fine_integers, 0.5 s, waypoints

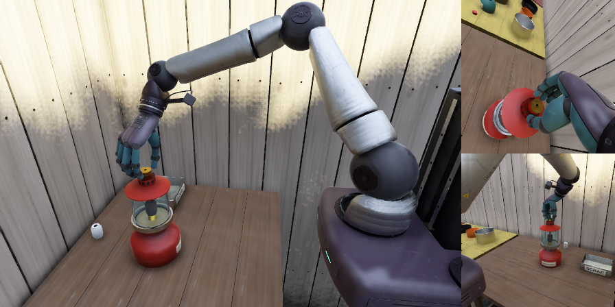R 575 -102 1098, -1 0 -100, 40 92 0, 38, tips 15 20 124, 21 73 126, 3 74 125, -13 74 121, -28 76 109. Base. Camera 312 483 1457, 8 -88 -46, -100 -9 1
57462,-10172,109781,-6398,-30697,17,3834,1514,2010,12428,2088,7314,12585,343,7373,12538,-1266,7387,12131,-2777,7560,10928,0,0,0

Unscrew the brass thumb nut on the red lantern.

57580,-9878,109594,-20737,-23627,90,3756,1523,2065,12477,2073,7264,12591,340,7402,12535,-1263,7398,12127,-2772,7583,10927,4,-1,-2
